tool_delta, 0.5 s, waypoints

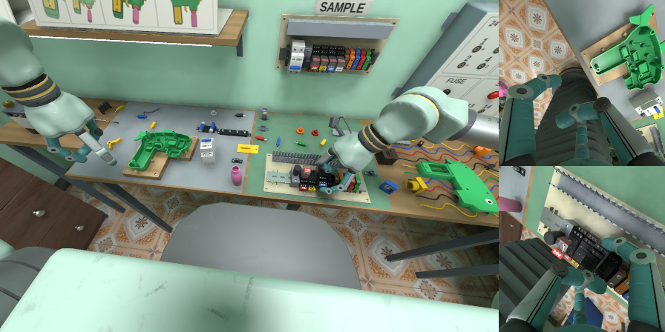R 195 420 269, -44 90 3, 89 44 -14, 61, tips 0 26 106, 41 18 147, -42 18 147. L -361 328 274, 0 100 0, 12 0 99, 60, tips 0 -28 106, 38 -22 147, -37 -22 146. Base. Head 7 55. Camera 476, 0 82 58, 100 0 0

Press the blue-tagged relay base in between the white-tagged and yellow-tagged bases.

R503502505501497502485t500500500i482498497m518498498 L500500500500500500501t500500499i500500500m500500500 B500500500
